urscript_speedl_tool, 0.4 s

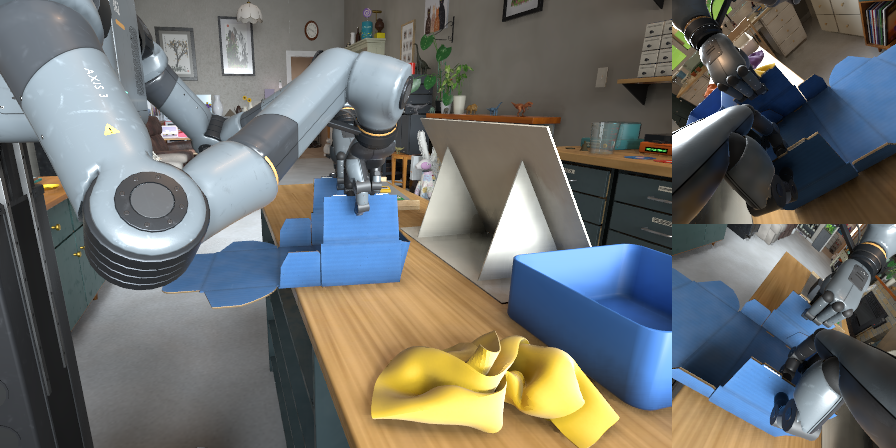R 36 173 686, 0 100 -3, -9 3 100, 0, tips 18 28 111, 24 43 105, 6 45 63, -14 43 56. L 14 172 857, -1 100 4, -18 -4 98, 0, tips 18 -29 110, 24 -44 106, 6 -45 63, -14 -43 57. Base. Camera 1096, 0 27 96, 100 1 0

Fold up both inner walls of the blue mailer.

speedl(in_tool([-0.006, -0.014, 0.001, -0.05, -0.01, -0.05]), a=5) # right
rq_move(254) # right
set_thumb([0.000, 0.000, 0.000]) # right
set_index([0.000, 0.000, 0.000]) # right
set_middle([0.000, 0.000, 0.000]) # right
set_ring([0.000, 0.000, 0.000]) # right
speedl(in_tool([0.002, 0.024, 0.000, 0.05, -0.01, -0.06]), a=5) # left
rq_move(253) # left
set_thumb([0.000, 0.000, 0.000]) # left
set_index([0.000, 0.000, 0.000]) # left
set_middle([0.000, 0.000, 0.000]) # left
set_ring([0.000, 0.000, 0.000]) # left
set_base([0.000, 0.000, 0.000])
